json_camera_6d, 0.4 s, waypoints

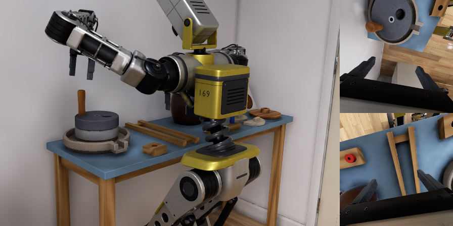R 35 -34 1765, -2 97 23, -72 15 -68, 110. L -335 -145 1466, -13 98 15, 71 19 -68, 110. Base. Camera 527, 2 -97 -23
{"right": {"position": [0.035, -0.034, 1.765], "rotation": [0.695, 0.181, -0.696, -0.719, 0.150, -0.679], "gripper": 0.110}, "left": {"position": [-0.335, -0.145, 1.466], "rotation": [0.698, -0.017, 0.716, 0.705, 0.192, -0.683], "gripper": 0.110}, "base": [0.000, 0.000, 0.000]}

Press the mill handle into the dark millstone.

{"done": true}
